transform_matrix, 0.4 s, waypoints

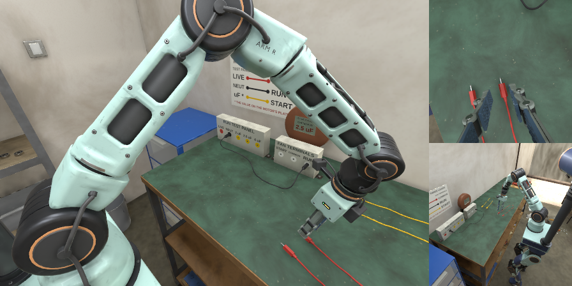R 472 -211 61, 5 29 -96, 98 -20 -1, 35. Base. Camera 47 -326 558, 58 64 -50, 71 -70 -7
matrix: 0.199 0.979 0.049 0.472 0.935 -0.205 0.288 -0.211 0.292 -0.011 -0.956 0.061; gripper: 0.035
base: 0.000 0.000 0.000

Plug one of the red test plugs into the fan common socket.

matrix: 0.204 0.978 0.050 0.474 0.934 -0.210 0.289 -0.214 0.293 -0.012 -0.956 0.027; gripper: 0.027
